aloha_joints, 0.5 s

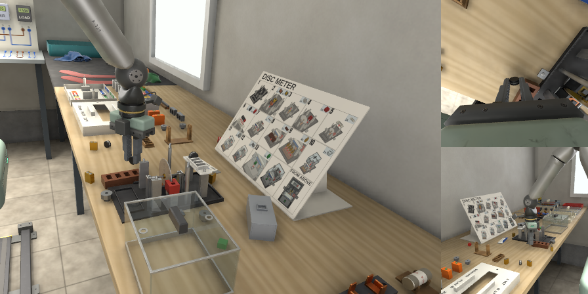R joints 25 21 18 126 -11 34 -31, 435 -61 43, 0 0 -100, 55 -84 0, 20. Torso joints 470. Base. Camera 229 -834 414, 49 79 -38, 87 -49 10
[0.429, 0.368, 0.314, 2.196, -0.199, 0.601, -0.549, 0.18, 0.470, 0.000, 0.000, 0.000]

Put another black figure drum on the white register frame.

[0.631, 0.339, 0.445, 1.931, -0.181, 0.912, -1.057, 0.10, 0.469, 0.000, 0.000, 0.000]
